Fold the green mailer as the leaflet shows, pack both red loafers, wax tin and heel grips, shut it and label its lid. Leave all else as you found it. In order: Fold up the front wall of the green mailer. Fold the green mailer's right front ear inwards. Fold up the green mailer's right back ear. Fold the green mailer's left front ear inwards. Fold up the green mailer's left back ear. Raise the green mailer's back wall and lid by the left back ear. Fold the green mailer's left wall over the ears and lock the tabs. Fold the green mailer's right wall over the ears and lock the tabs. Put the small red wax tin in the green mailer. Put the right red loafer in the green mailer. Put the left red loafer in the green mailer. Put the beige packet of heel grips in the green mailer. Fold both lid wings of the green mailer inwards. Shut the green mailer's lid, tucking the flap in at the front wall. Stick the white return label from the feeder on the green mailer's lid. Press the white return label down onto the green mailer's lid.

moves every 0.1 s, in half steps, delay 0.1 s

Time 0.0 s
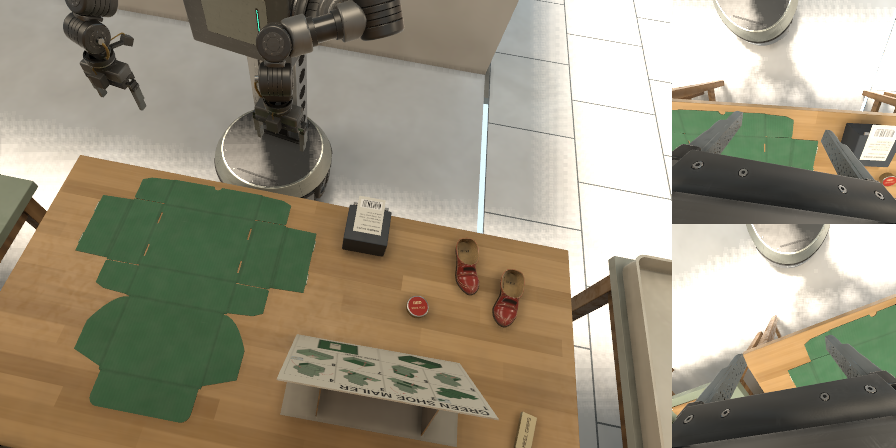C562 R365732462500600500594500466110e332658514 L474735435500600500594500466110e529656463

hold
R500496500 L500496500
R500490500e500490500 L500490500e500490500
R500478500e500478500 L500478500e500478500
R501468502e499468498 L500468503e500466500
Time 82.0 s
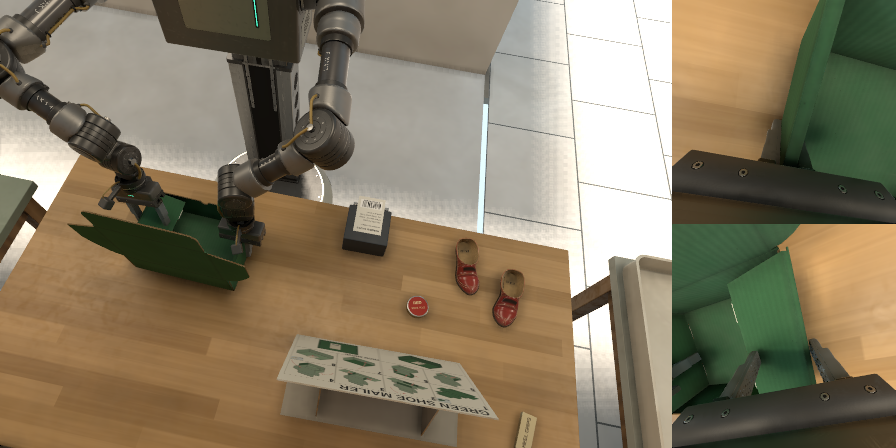C562 R390767388506597476403512523068e335670421 L450782374497599483402501521009e501678391

R496534498503500519487
R492532499502500511500
R490530501501500507490
R487528501
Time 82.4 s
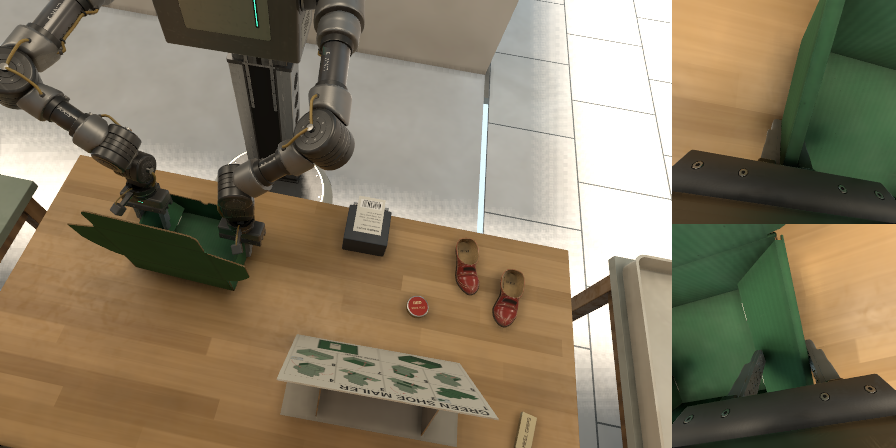C562 R389772388496597478403502523046e341673418 L450782374497599483402501521009e501678391

R490528501501500502490
R484524500503500500490
R486520499502500499490
R483518502500500500490
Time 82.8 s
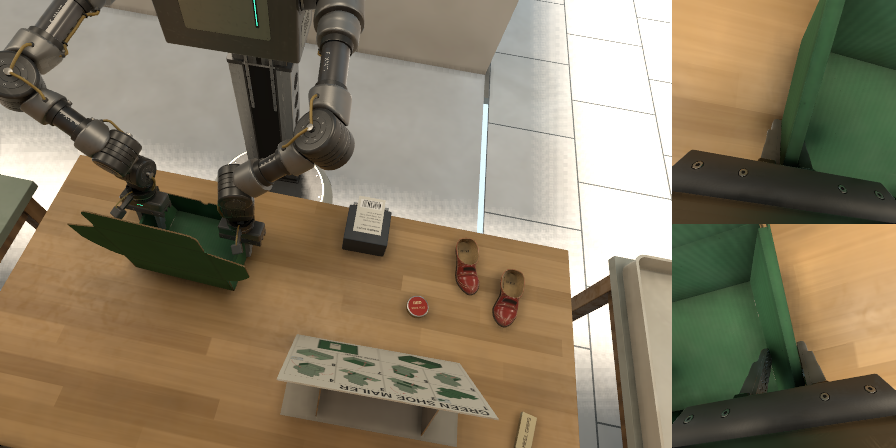C562 R386777389496598479403501523027e340676420 L450782374497599483402501521009e501678391

R484512500500500500490
R489508499500500500489
R489506499501500502490
R492508499500502503490
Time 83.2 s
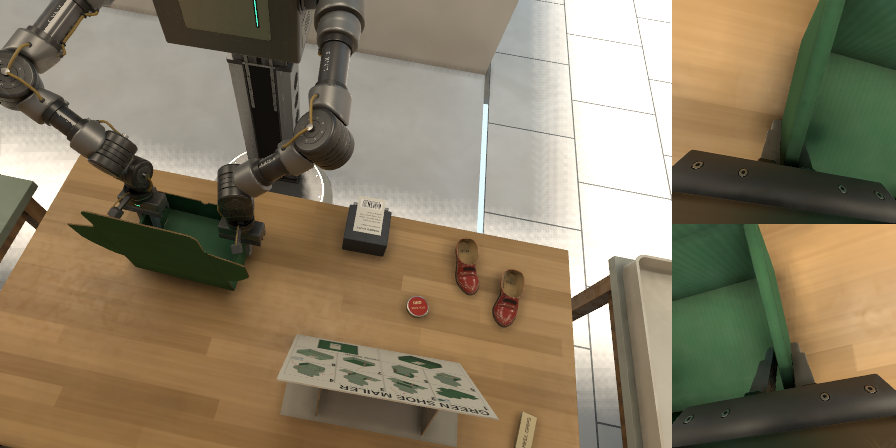C562 R385777389497598478403503523018e338676421 L450782374497599483402501521010e501678391

R492508499501502504491
R493508498501500504492
R496508498503500503493
R496508498503500503494
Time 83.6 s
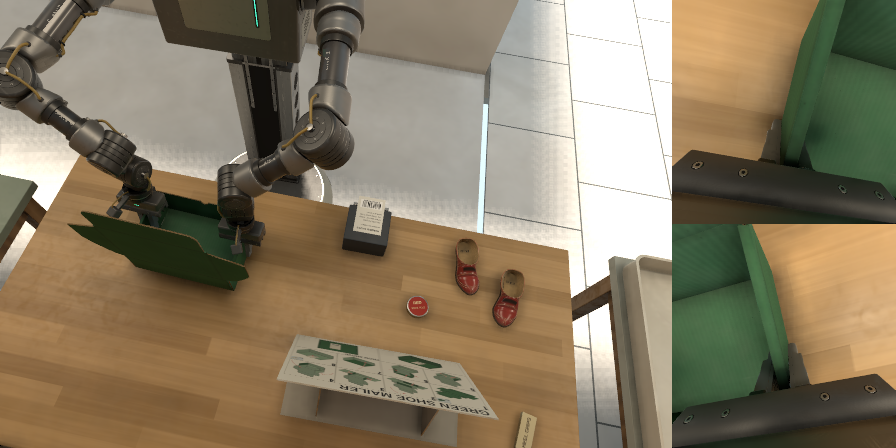C562 R384777389497597478403502523010e338676421 L450782374497599483402501521009e501678391

R499508498501500502495
R499508498501500502495
R499508498501502502495
hold
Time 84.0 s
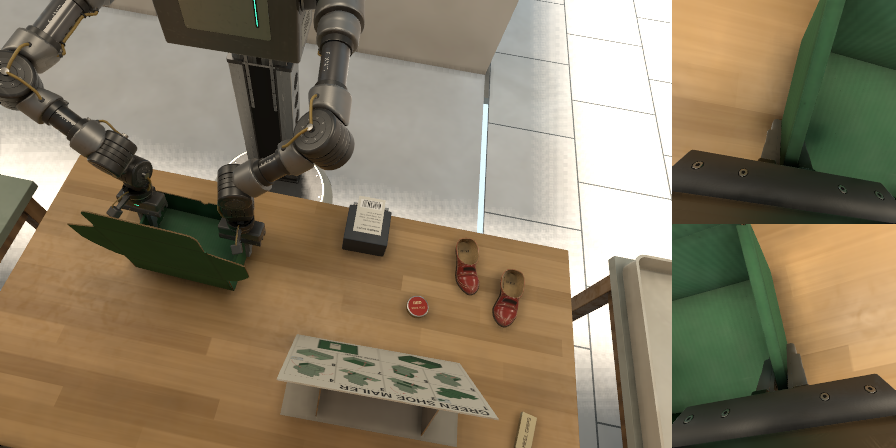C562 R384777389495598478403500523009e339676420 L450782374497599483402501521009e501678391

hold
R500516497502500499508
R500522497
R500530497e506514500
R500536497e506516500
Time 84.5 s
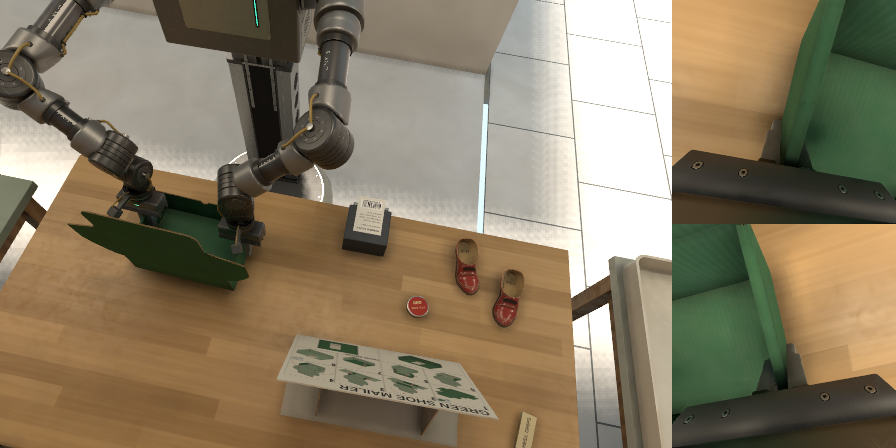C562 R384778389495598479403500522010e339677420 L450782374497599483402501521010e501678391

R500532497499502498508
R500530497
R500534497
R500536497
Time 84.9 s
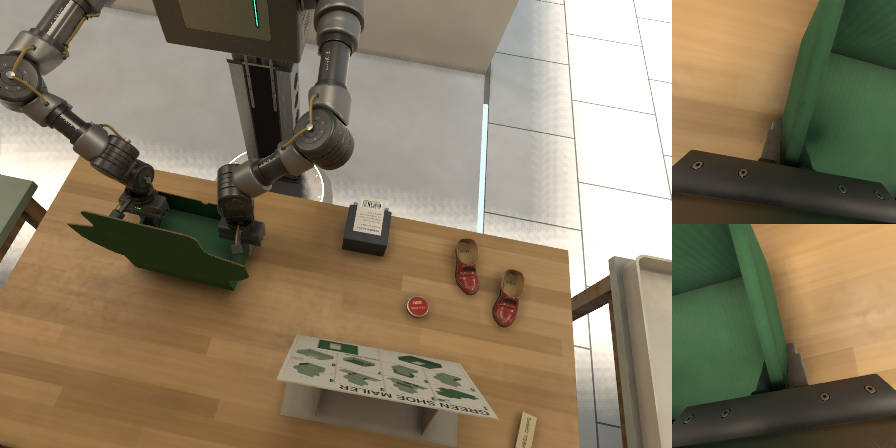C562 R384781389496598479403501523010e340678420 L450782374497599483402501521010e501678391

R499526496497500500500
R499516496
R500512494
hold
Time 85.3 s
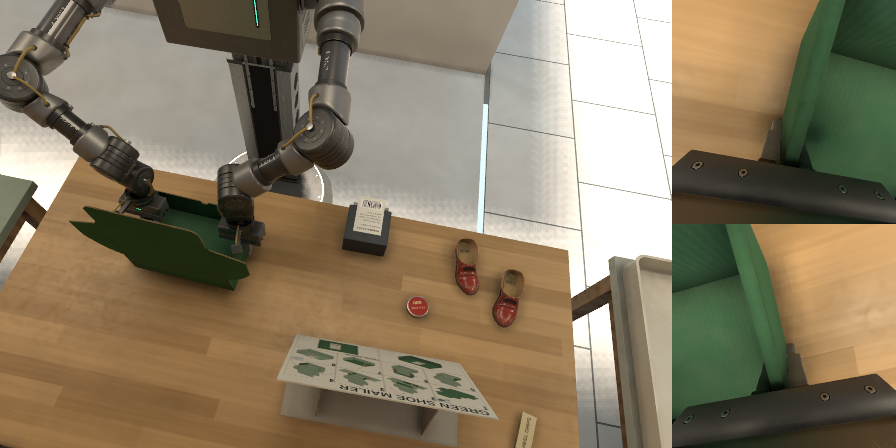C562 R384782390496598481403500523010e340678420 L450782374497599483402501521010e501678391

hold
R500506494494500500516 L500510497496500501516
R500498494 L500502497
R499488493 L500490497
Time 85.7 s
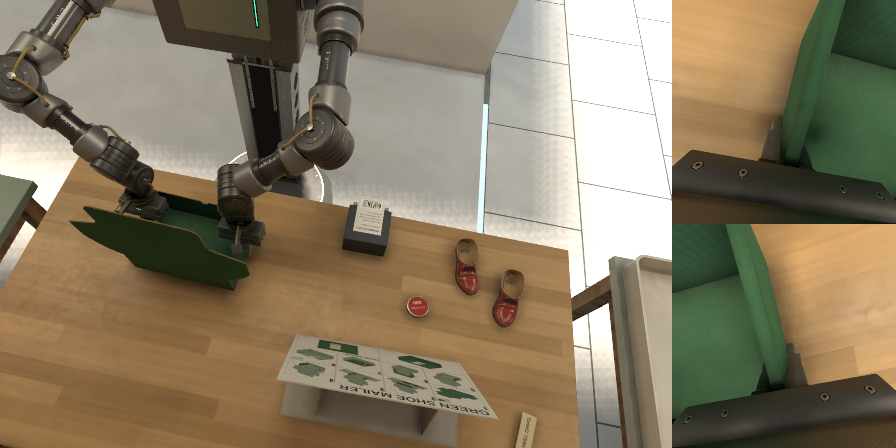C562 R384781390496598481403501523014e340678420 L450782374497599483402501521010e501678391

R499472496 L499472498
R500442500 L499438498
R500416500 L500410500
R500404500500502500500 L506398498
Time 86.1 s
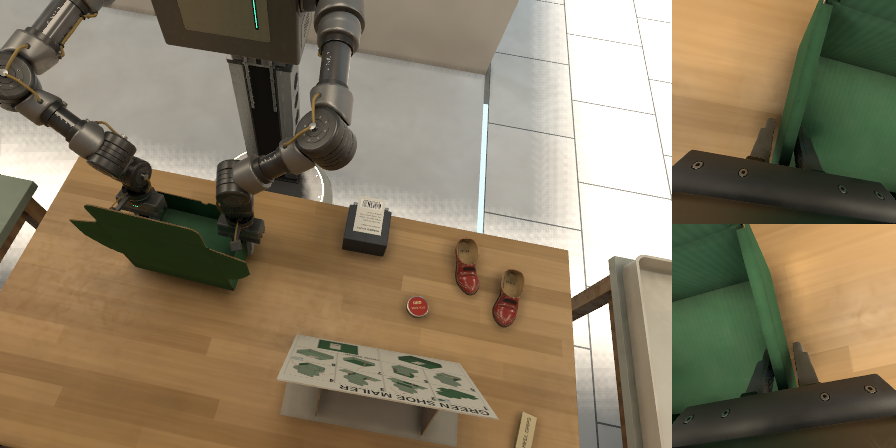C562 R384775389496598479403501523026e338674420 L450776373497598482402501521025e503673390

R497406503502504499503e489428499 L514406498500500500525
R488420505502508496500 L537426494500498500500
R478440508502512490505 L560450493500498500540
R468464512504520483500 L586474489500496500540e579472505
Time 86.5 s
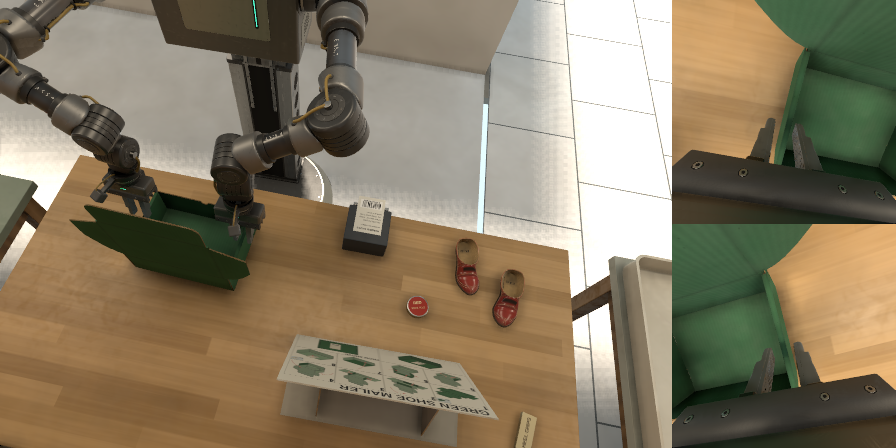C562 R383756389497598479403503526029e334660421 L453756373496598481402500521026e509660389

R461480513504526480500 L600490484497494500540e589482510
R456492517506528479500 L606500479494492500536e594492516
R456494517504528478505 L608502472493488498500e589496520
R454494517504530478500 L610502468492484499500
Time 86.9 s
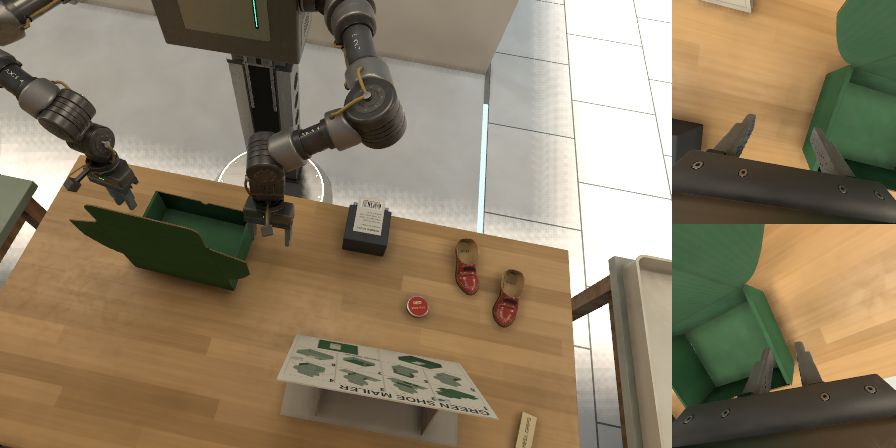C562 R375751392506598481410514542031e321658429 L473753370497598479401501517084e527655391

R455492515504530478503 L607502464489482499500
R455492515504528478500 L607502464489482499500
R455492515504528478503 L606500463489482499500
R455494515504530478500 L607500462487482498500e567496534
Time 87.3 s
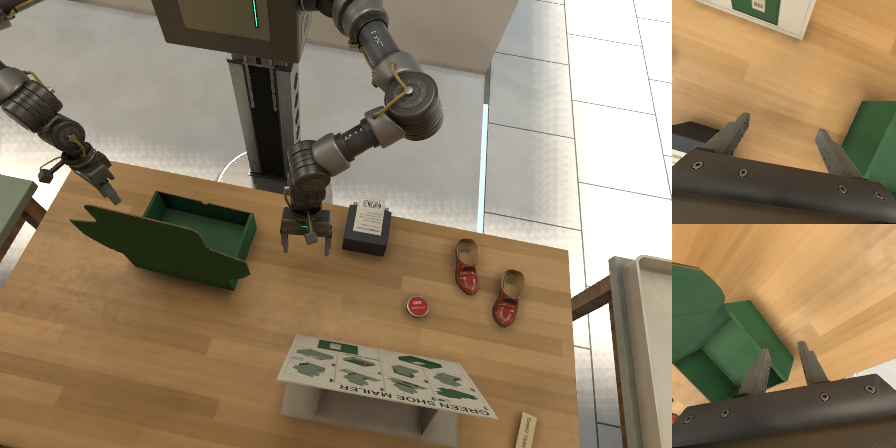C562 R365749396520596482426527562042e305660446 L498753361501596471400502503091e550656399

R455492515504530478500 L610500462487480498500
R455492515503528479500 L607500462487480498500
R457492514504526480500 L607500462489482499500
R474494510502518487500 L606506463489482499500
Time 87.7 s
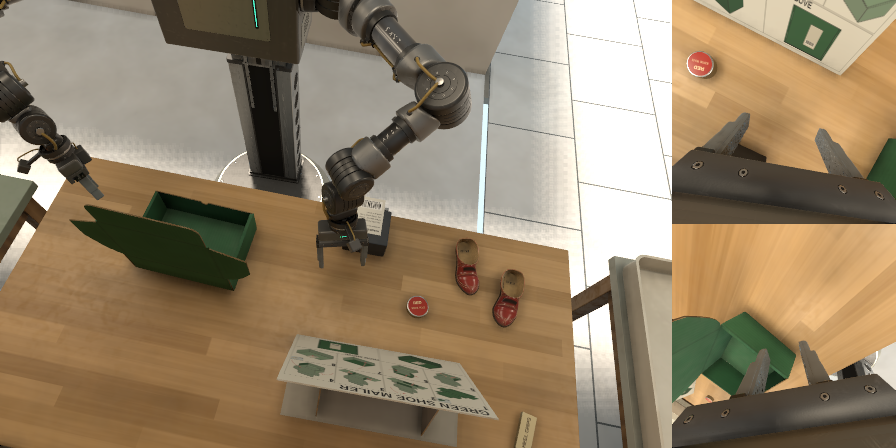C562 R356747399529593479444535575042e297662456 L518753354506593464400503491091e560656404

R490498504500508494503 L606514463489482499500
L604528464489482499500
L600536465489482499500e525522523
L597544465487482498500e517528517
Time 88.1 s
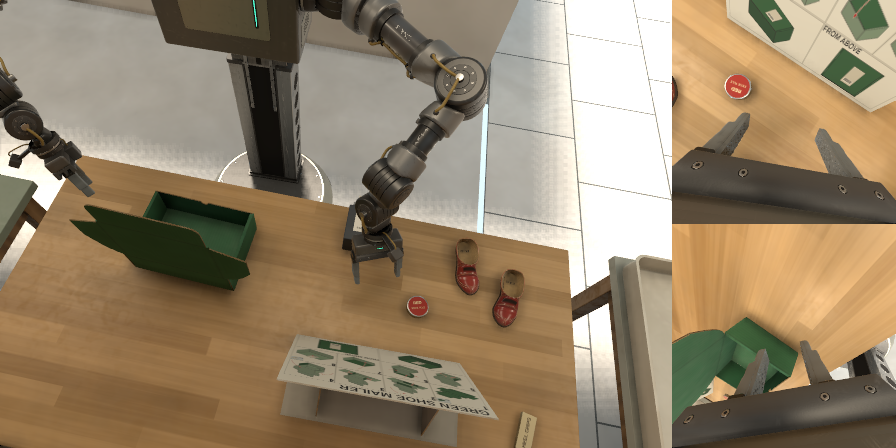C562 R353747400533592477452537580045e294662462 L543757346512590458403502476091e571661413

L593546466487484498500e511532512
L596552469489484499500e505540509
L588548470489484499500e501536504
Re502498496 L555532481
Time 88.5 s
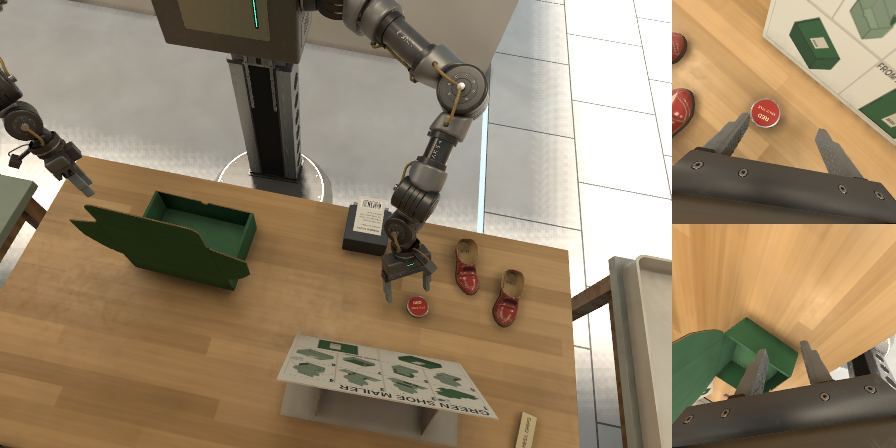C562 R353746400533592477452537580045e294662462 L563767339518586453406500465091e572668415

L519512491
hold
hold
hold
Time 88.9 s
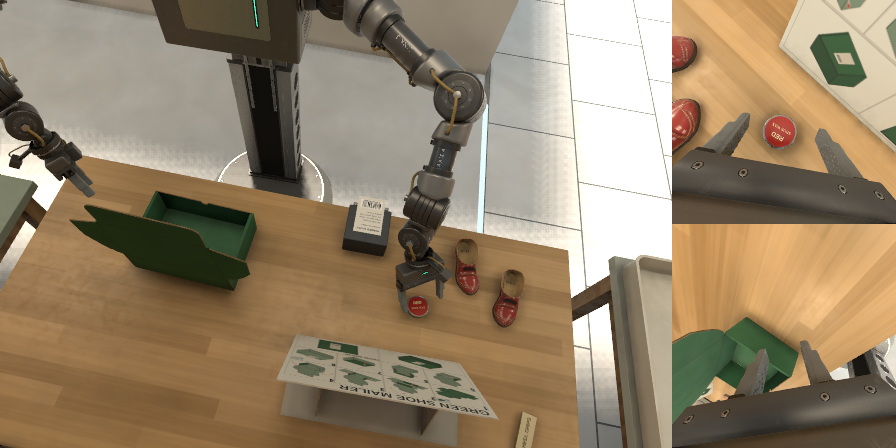C562 R353747400533592478452537580045e294662461 L567769337520585451407500462091e571668414

hold
R501498502 L501500502
R501498502 L500498503
hold
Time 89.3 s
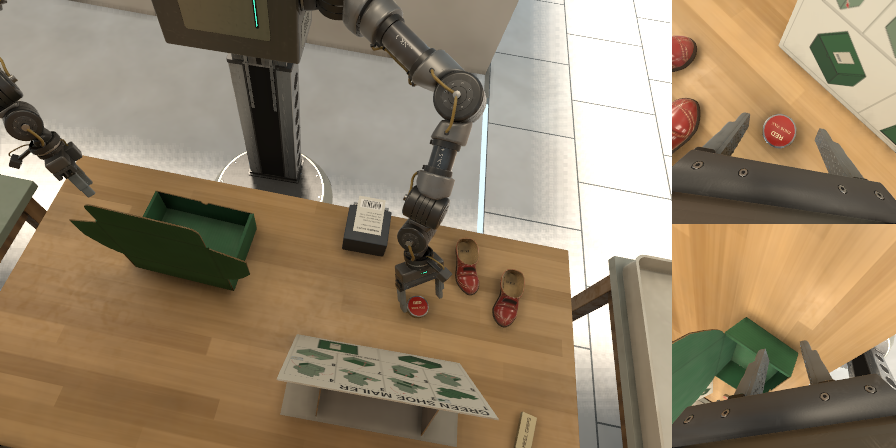C562 R353746400533592478452537580045e294662462 L567769337520585451407500462091e572668414

hold
hold
hold
L500532503
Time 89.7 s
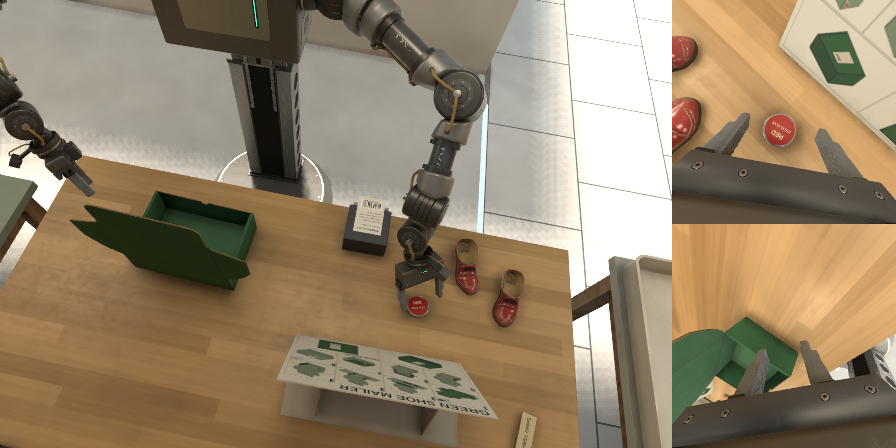C562 R353746400533592477452537580045e294662461 L567769337520585451407500462091e572668414

L500562503500500500496
L500568503
L497550500498500501460
L498528501498500501463
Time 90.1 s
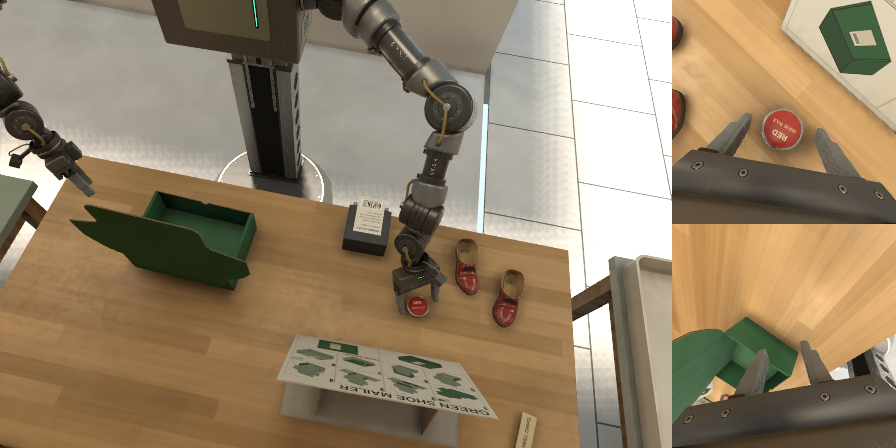C562 R353746400533592478452537580045e294662461 L567781337520585451407500462073e568676413

L500510503500500500500
L501500502
hold
R500500500
hold
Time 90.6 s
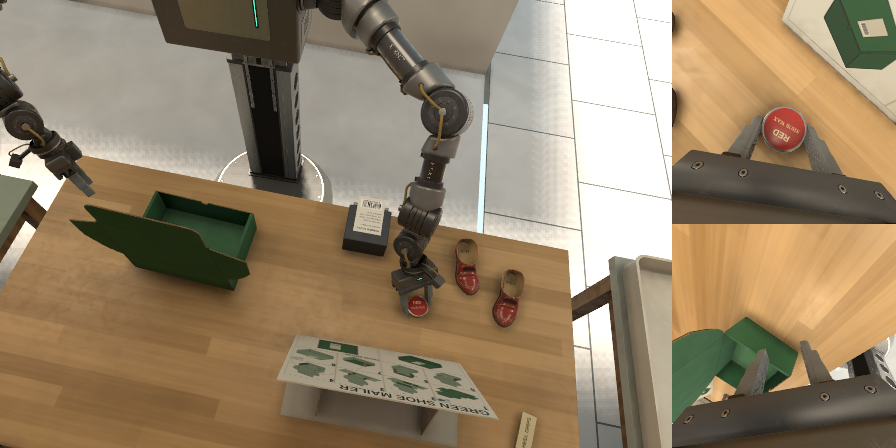C562 R353746400533592477452537580045e294662461 L567782338520585451407500462057e567677413

L500496500500500500490
L500476500
L498448501
L490424506500502500500
L478412514500504500500
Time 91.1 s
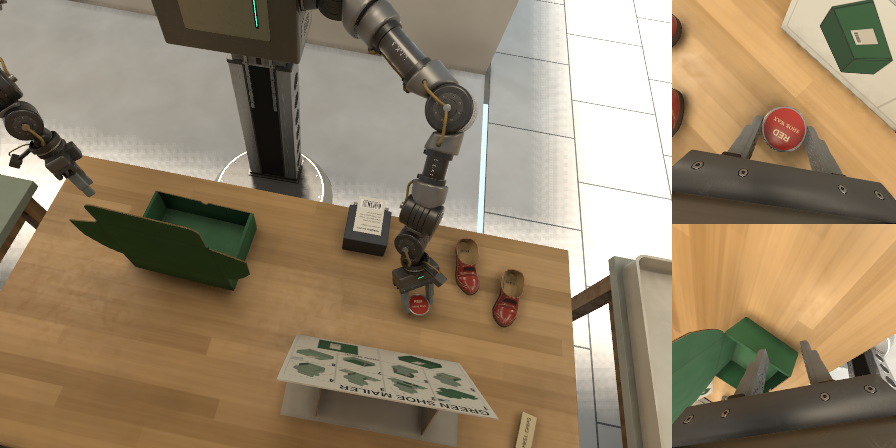C562 R353746400533592478452537580045e294662462 L567776338520585451407500462057e571671415

L450422531500508500500
L425440545500512500500
L410452552500516500500
L407454555500518500500
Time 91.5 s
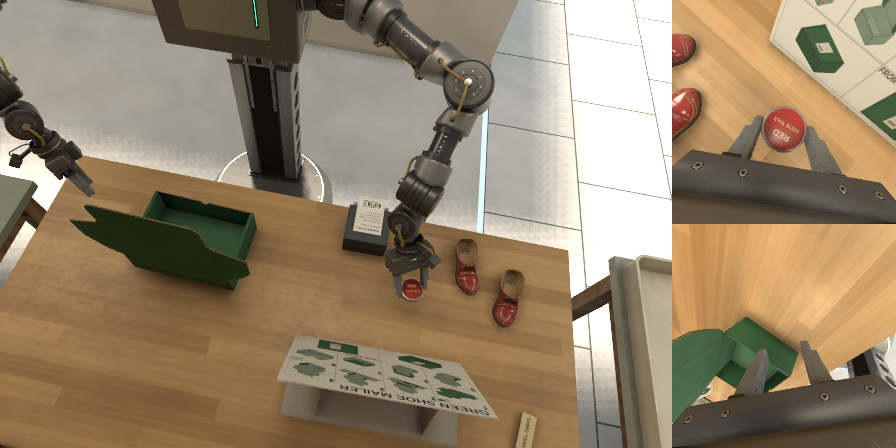C562 R353746400533592478452537580045e294662462 L555761345516585450405500468057e577663419

L407462558501518502500e499474498
L405468559501516502500
L401480560502516499500
L400490559502518499500
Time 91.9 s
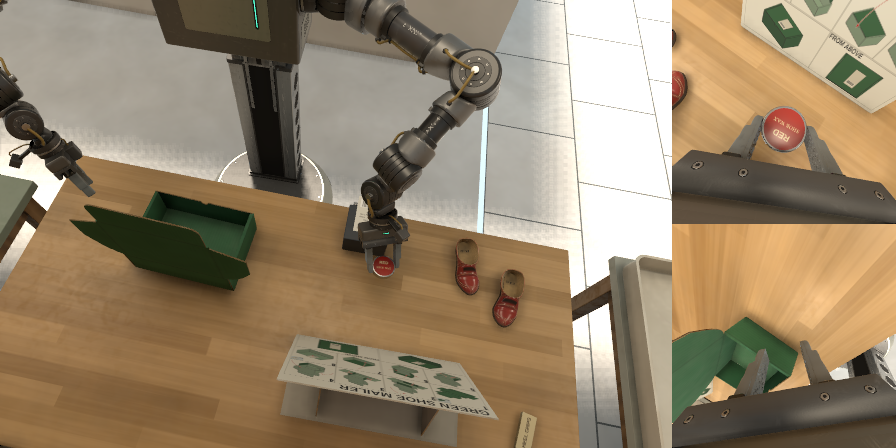C562 R353746400533592478452537580045e294662462 L539754356510585448402499479057e577659419

L398498560500518500500
L398500560500518500500e448502453
L396500557501518502500e431496443
L395502547501516502500
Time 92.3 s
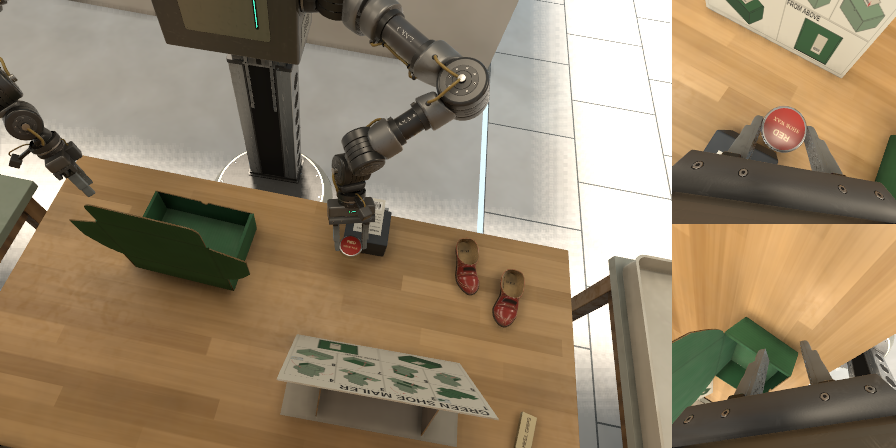C562 R353746400533592478452537580045e294662461 L515752369504585447400500493057e564659408

L394502531500514500500
L389498513500512500500
L385500500502510499500
L384500492502508499500e370498455
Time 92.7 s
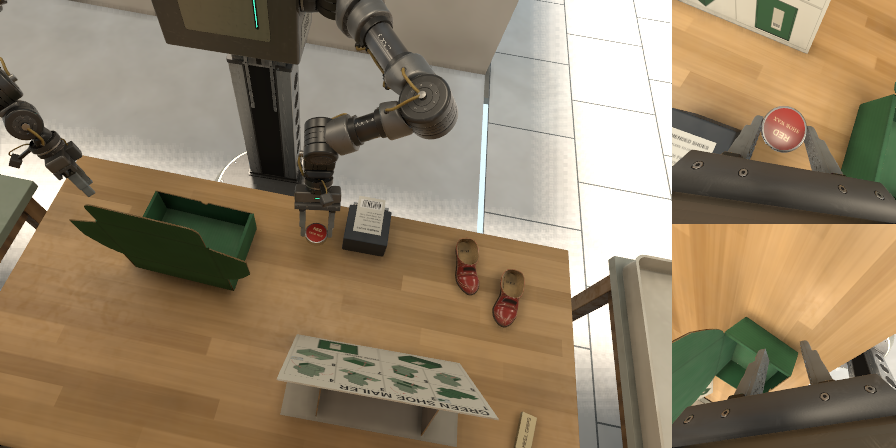C562 R353746400533592477452537580045e294662462 L493752375498585447400499503057e541660395

L386500488500508500500e380496464
L385498487498508501500e388500476
L385498487500508500500e390502484
L385500487500508500500e396504488
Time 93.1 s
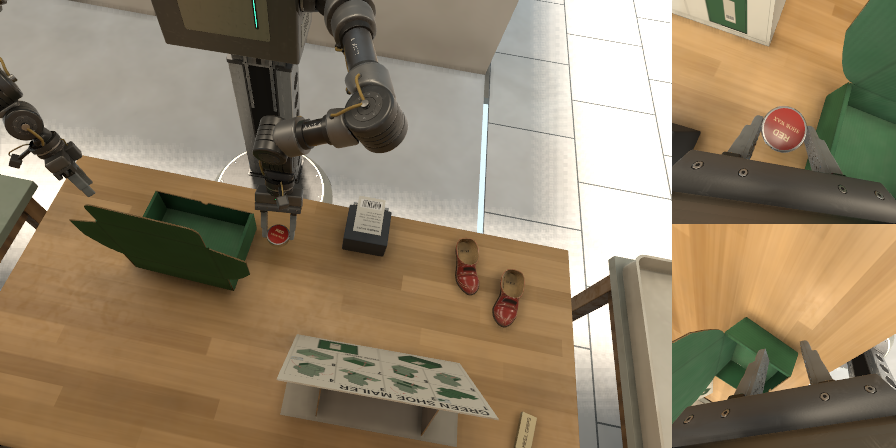C562 R353746400533592477452537580045e294662462 L468752372495585448400500508057e517659389

L385500487500510500500e402506498
L383498488498510501500e408508501
L386498488498508501500e409508505
L386498488500508500500e410510510
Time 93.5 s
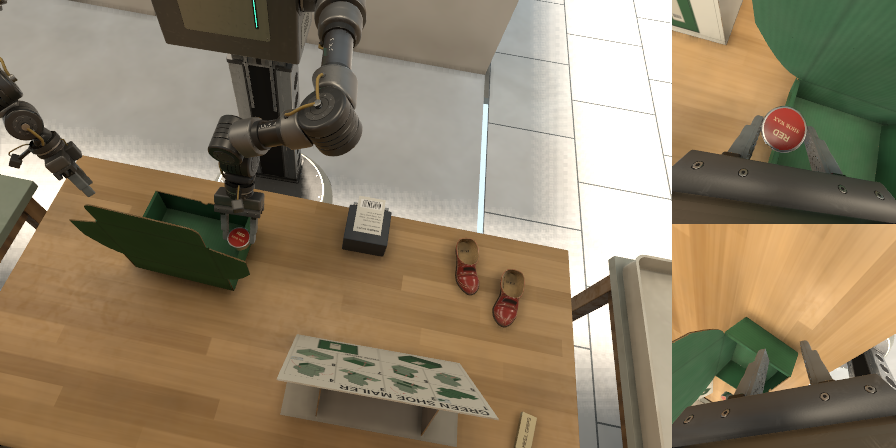C562 R353746400533592477452537580045e294662462 L444753369492585448401500515057e497661389

L385498487500508500500e411510514
L387502487498508501500e414512520
L403518487498508501500e423518522
L426542488
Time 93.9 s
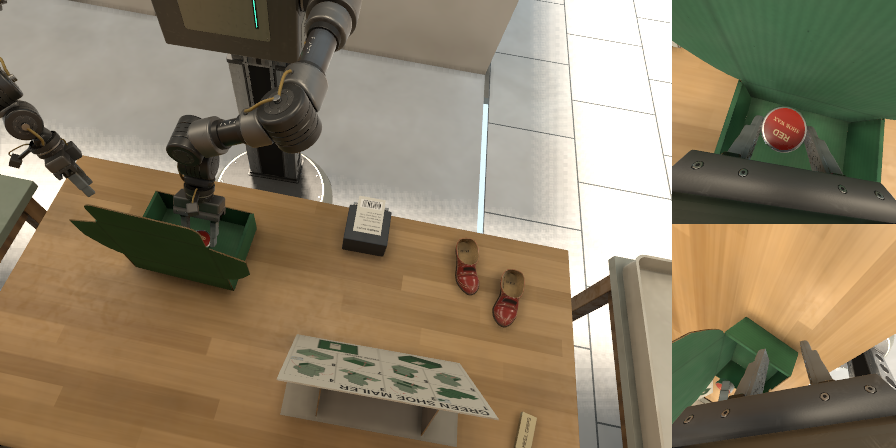C562 R353746400533592477452537580045e294662462 L423753367490585449402500519057e482663392

L458574489
L486598491498502501500
L502602493
L505592496
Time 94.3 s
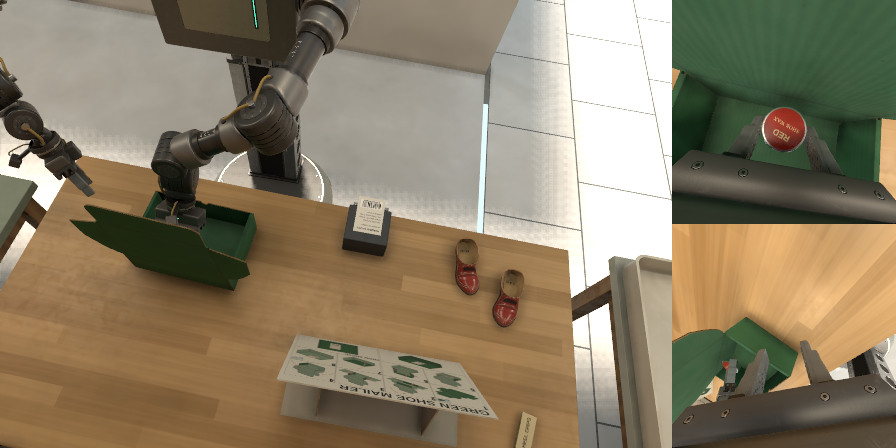C562 R353746400533592477452537580045e294662462 L412766365489585449402500522057e472673397

L504568499
L504540502
L504518502
hold
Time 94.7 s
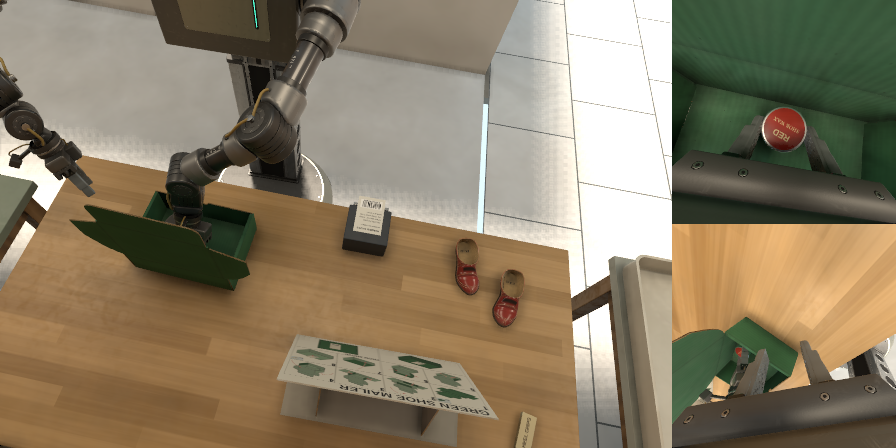C562 R353746400533592477452537580045e294662462 L413781364488585448403500522057e471684400

hold
hold
L500500500
hold
L500500500500500500511
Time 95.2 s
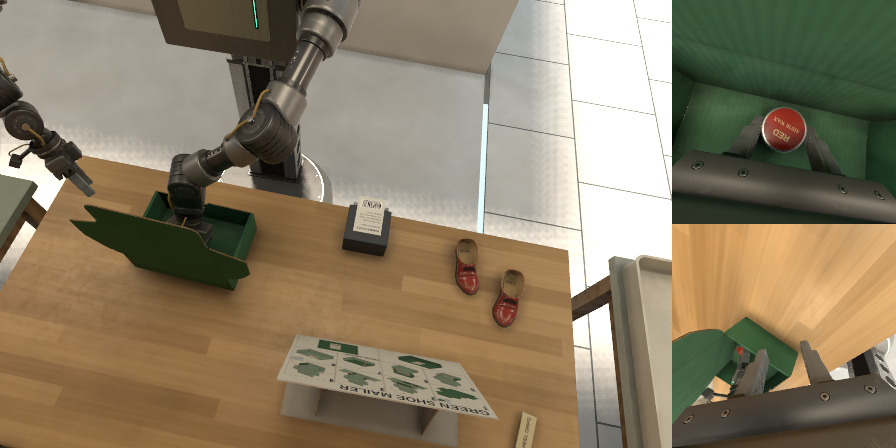C562 R353746400533592477452537580045e294662462 L413782364488585448403500522057e471684400

L500498500
L500486500
L501468502
L501442502
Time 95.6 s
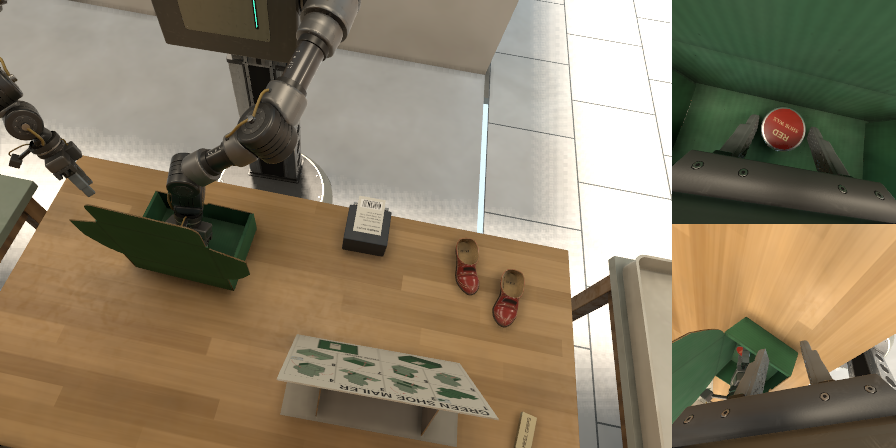C562 R353746400533592478452537580045e294662462 L413780364488585448403500522068e471684400

L501414504
L508402506
L519404507503500500500
L539422508503498500503
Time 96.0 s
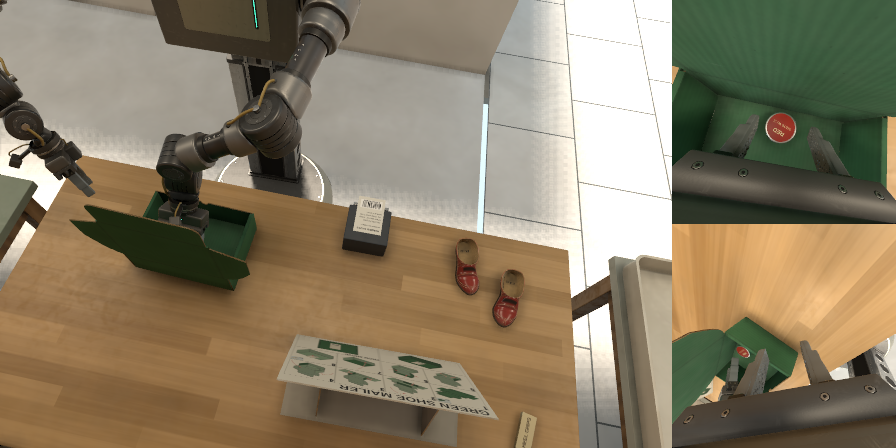C562 R353746400533592477452537580045e294662462 L415760366488585449403499522068e476670395

L565446510504498499500
L587472511504498499504
L606490511504496499500
L617498512504496499503
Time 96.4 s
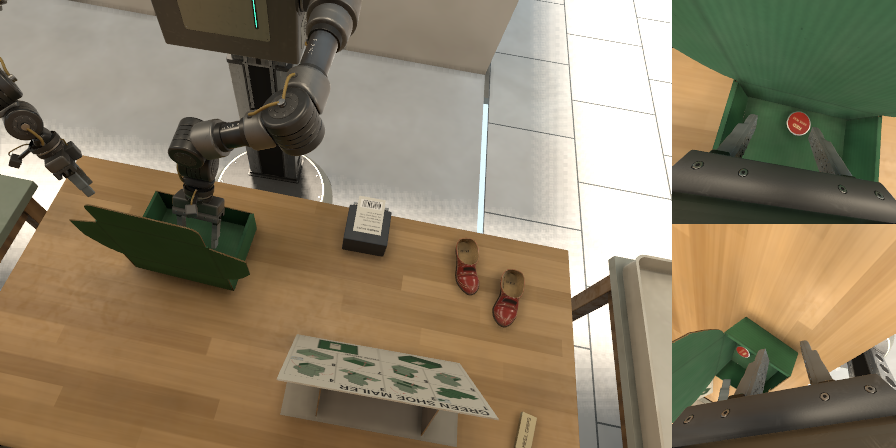C562 R353746400533592477452537580045e294662462 L431753368489586450402499521072e492664390

L618502513506496498500
L615502513506496498500e601486494
L614502515504496499500
L617500515506496500504
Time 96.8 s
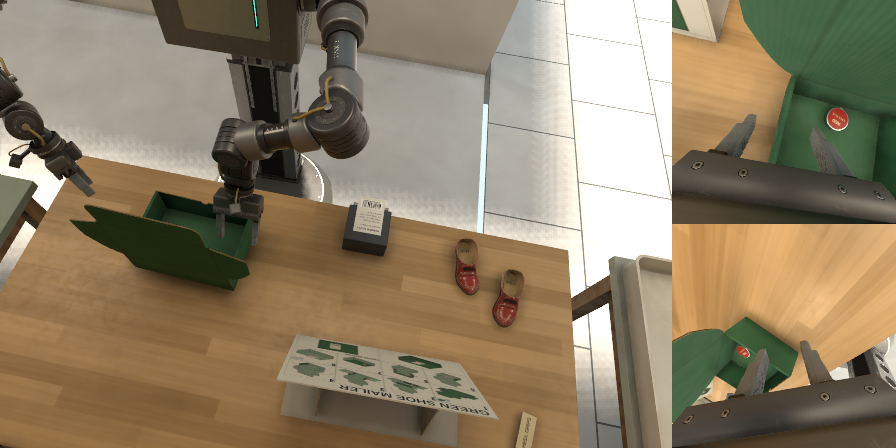C562 R353746400533592477452537580045e294662462 L452753370491588453402499518075e508662389

L617500515506496500500
L614500512504496499500
L615502513504496499500
L614500515506496498504e615494540
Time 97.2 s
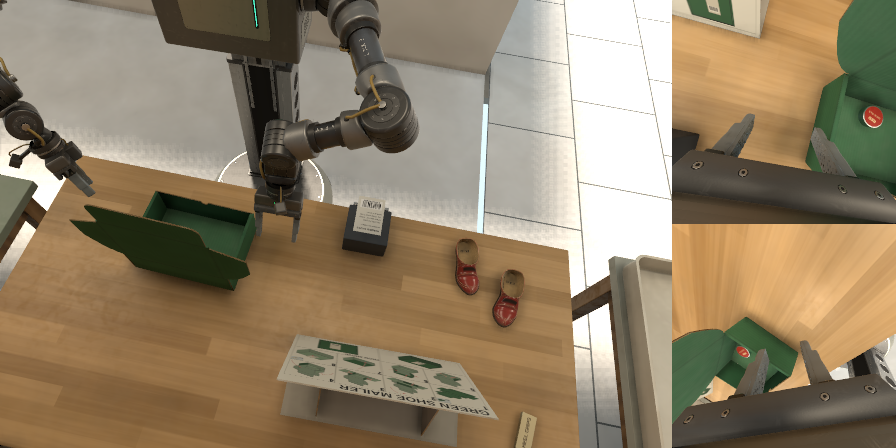C562 R353746400533592478452537580045e294662462 L479753373492589456401499515079e538661394

L615500513e616490550
L613500510506498500500
L616502508506496500500
L615498500506494500500
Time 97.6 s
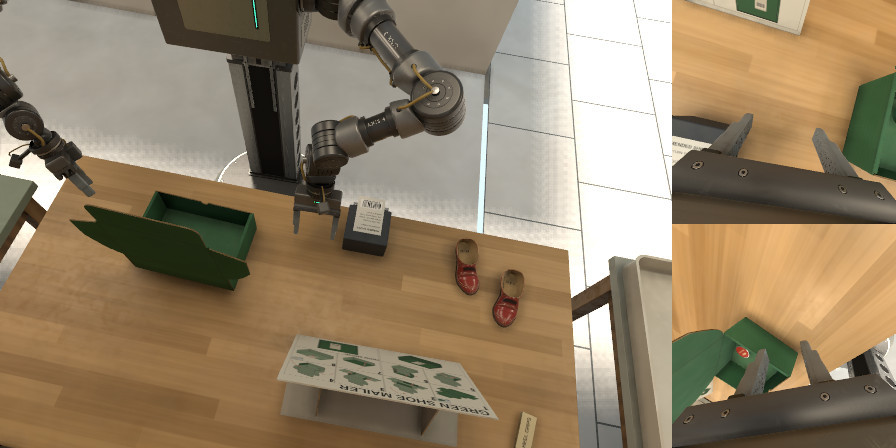C562 R353746400533592477452537580045e294662462 L503753376493591459401498513083e563660407

L615500498507494499500
L615500495507496499500e583488576
L614500493507496499500e569490575
L615500492506494498500e556496573
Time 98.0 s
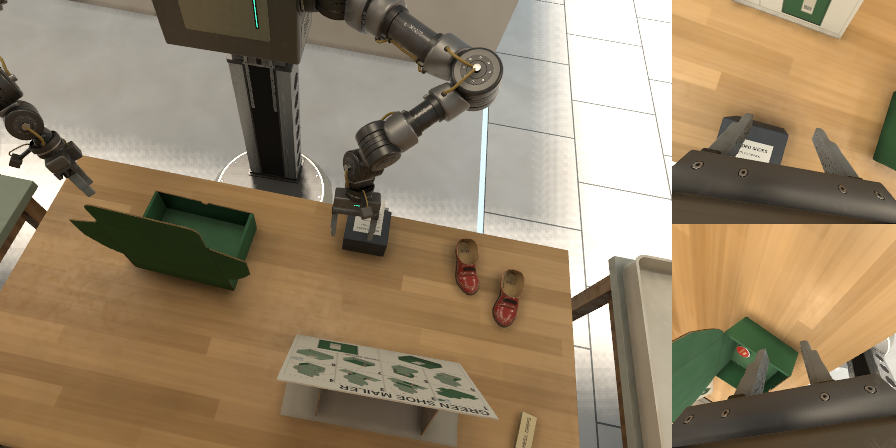C562 R353746400533592477452537580045e294662462 L527753375495593464400498509083e581659423

L615500492506494498500e551500567
L615500492507494499500e543498561
L614500490507494499500e536500553
L615500492507496499500e529500549
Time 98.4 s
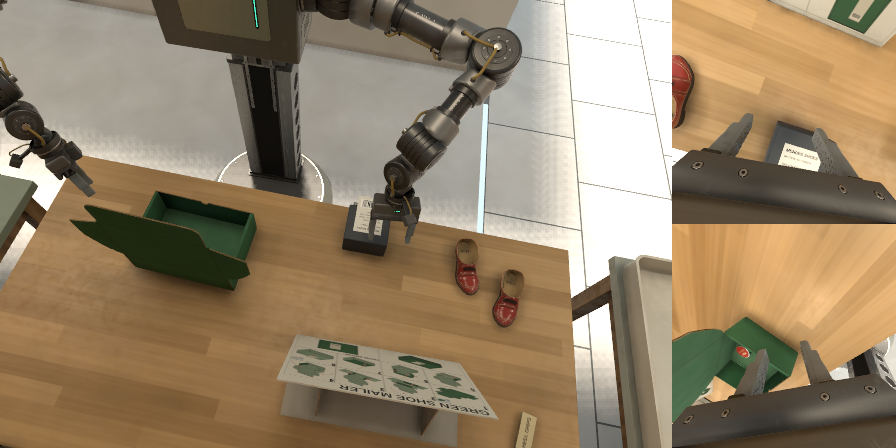C562 R353746400533592477452537580045e294662462 L551753373497595468400499505083e590659436

L615502492507496499500e520500538
L615508492507494499500e514500525
L613518492506494498500
L610526492506494498500
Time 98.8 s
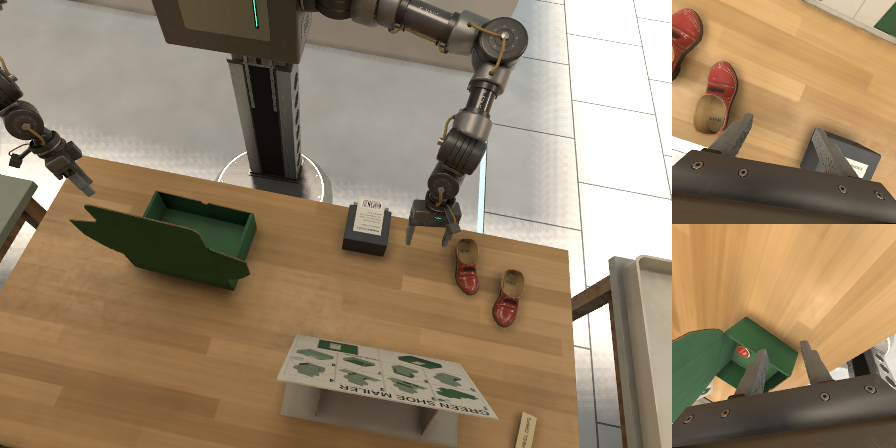C562 R353746400533592477452537580045e294662462 L575755371498596473400499502083e593659442

L610532492506494498500
L608534490504496499500
L608534493506496498500
L584526496504496499500
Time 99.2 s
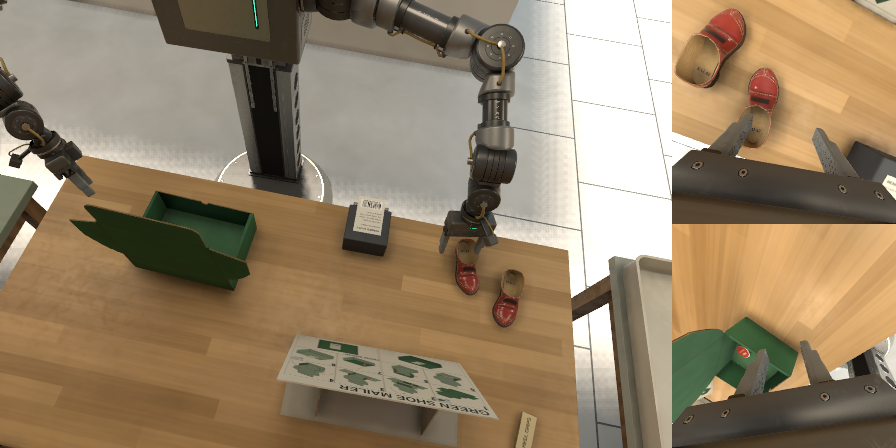C562 R353746400533592477452537580045e294662462 L598762370500597477400499498083e591662439

L543512497
hold
hold
hold
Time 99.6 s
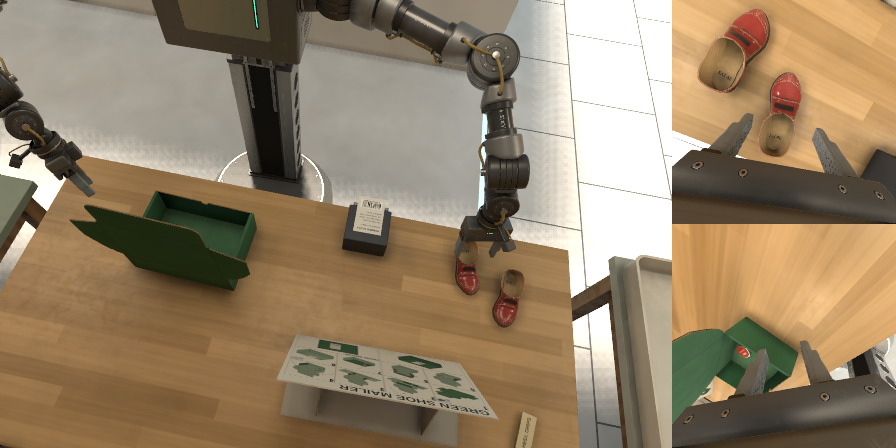C562 R353746400533592477452537580045e294662462 L604763369500597478400499497083e590663437

hold
L502540499
L504576499
L503586500502500499500
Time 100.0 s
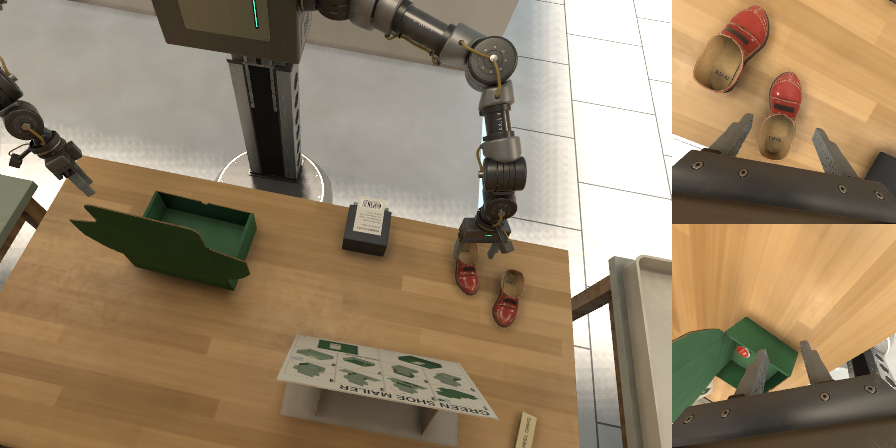C562 R353746400533592477452537580045e294662462 L604768369500597478400499497083e589665436

L503570500500500500461
L500540500500500500500
L500514503
L498500501
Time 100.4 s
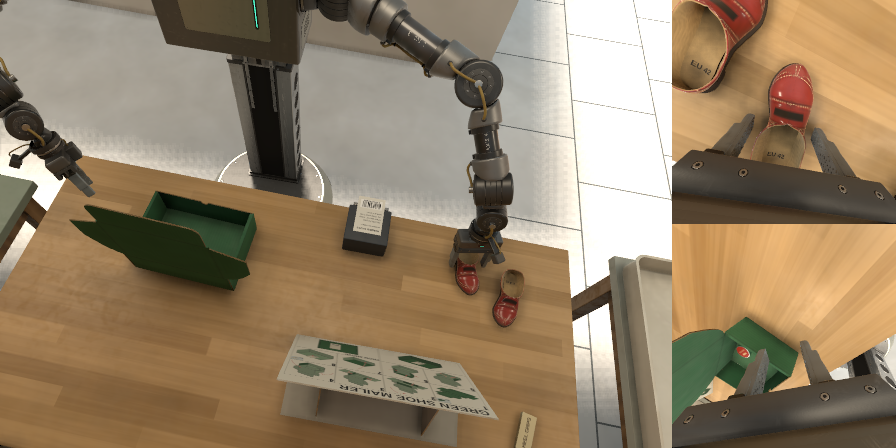C562 R353746400533592478452537580045e294662462 L604781369500598478400500497065e585673431

hold
hold
hold
hold
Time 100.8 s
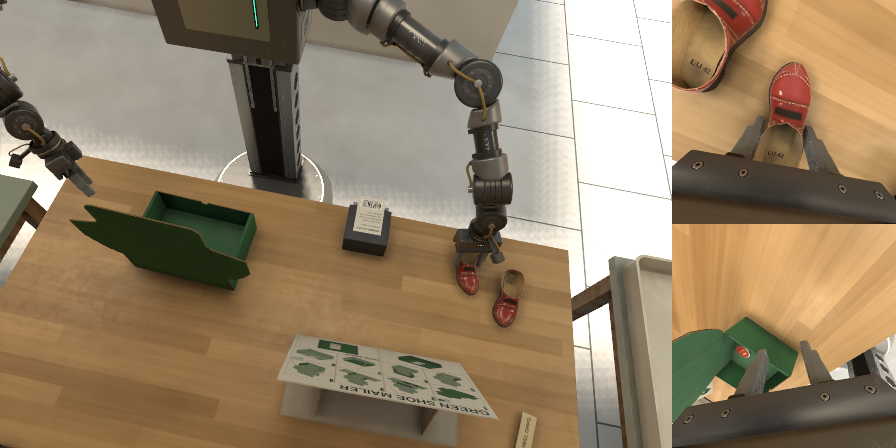C562 R353746400533592477452537580045e294662462 L604780369500598478400500497052e585673431

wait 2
L500500500500500500490
L500494500
L500472500
L498446501
